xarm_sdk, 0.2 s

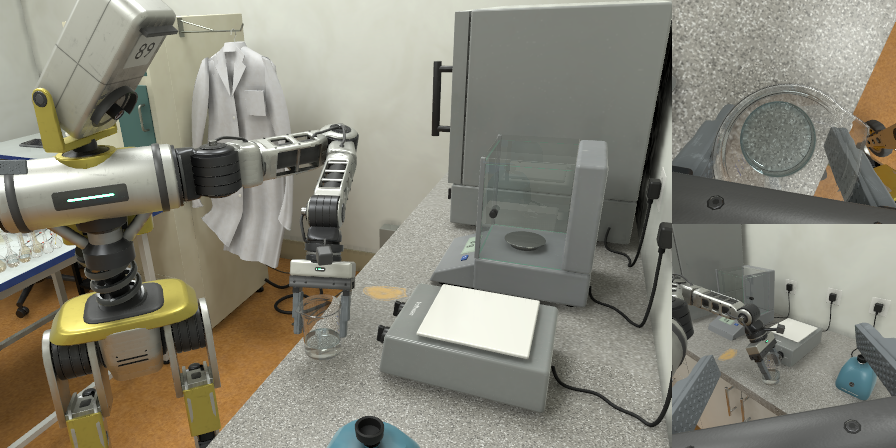R 259 -83 419, 15 99 -7, 96 -12 26, 110. L 295 340 71, 37 -22 -90, -52 -86 0, 72. Camera 1058 115 600, -87 30 -38, 34 94 -4
right.set_servo_cartesian([259.1, -83.2, 419.3, 104.7, -74.1, 157.4])
right.set_gripper_position(850)
left.set_servo_cartesian([294.7, 340.5, 71.1, -179.9, -25.3, -31.2])
left.set_gripper_position(556)

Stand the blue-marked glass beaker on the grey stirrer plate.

right.set_servo_cartesian([259.0, -83.4, 419.3, 104.7, -74.1, 157.4])
left.set_servo_cartesian([296.3, 343.6, 110.8, -180.0, -25.4, -27.8])
left.set_gripper_position(479)
